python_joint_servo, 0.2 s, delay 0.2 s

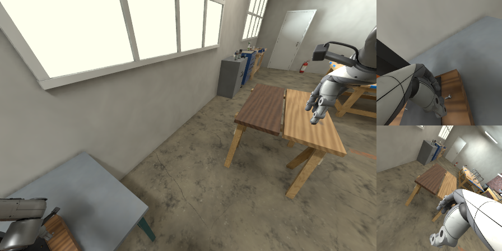R joints 82 100 -43 122 -94 105 -103, 444 -383 1293, 0 0 -100, 78 -62 0, 62, tips 12 12 134, 25 90 135, 6 90 135, -11 91 131. L joints 56 85 -122 101 -153 48 -28, 313 646 741, 0 0 -100, -26 -97 0, 8, tips 17 -34 122, 18 -68 124, 7 -47 80, -11 -44 72. Torso joints 776. Base. Head -2 37. Camera 140 -2 1489, 79 -3 -61, -4 -100 0
right.servo_j([1.432, 1.743, -0.758, 2.121, -1.641, 1.840, -1.798])
right.gripper.move(0.062)
right.move_thumb(0.012, 0.012, 0.134)
right.move_index(0.025, 0.090, 0.135)
right.move_middle(0.006, 0.090, 0.135)
right.move_ring(-0.011, 0.091, 0.131)
left.servo_j([0.982, 1.490, -2.122, 1.758, -2.677, 0.846, -0.482])
left.gripper.move(0.008)
left.move_thumb(0.017, -0.034, 0.122)
left.move_index(0.018, -0.068, 0.124)
left.move_middle(0.007, -0.047, 0.080)
left.move_ring(-0.011, -0.044, 0.072)
torso.move(0.776)
base.move(0.000, 0.000, 0.000)
head.move(-0.036, 0.652)

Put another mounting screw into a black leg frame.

right.servo_j([1.431, 1.744, -0.758, 2.123, -1.640, 1.840, -1.797])
right.move_index(0.025, 0.091, 0.135)
right.move_ring(-0.011, 0.090, 0.131)
left.servo_j([0.942, 1.414, -2.131, 1.692, -2.703, 0.833, -0.416])
left.gripper.move(0.007)
left.move_middle(0.007, -0.047, 0.079)
left.move_ring(-0.011, -0.043, 0.071)
